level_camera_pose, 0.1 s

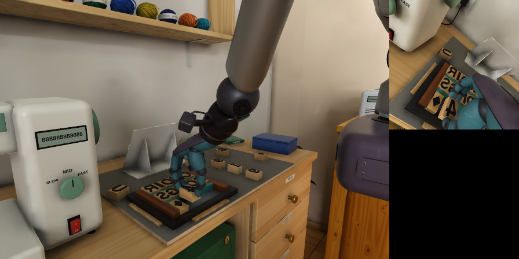R -15 234 498, 0 100 0, -72 0 70, 38, tips 15 20 124, 24 72 125, 6 72 125, -10 43 56, -22 42 51. Base. Camera 1062, 0 20 98, 100 1 0
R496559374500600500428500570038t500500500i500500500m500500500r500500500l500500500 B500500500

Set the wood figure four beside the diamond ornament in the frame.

R495561375500600500428500570023t501511498i499494499m500495498l501499501
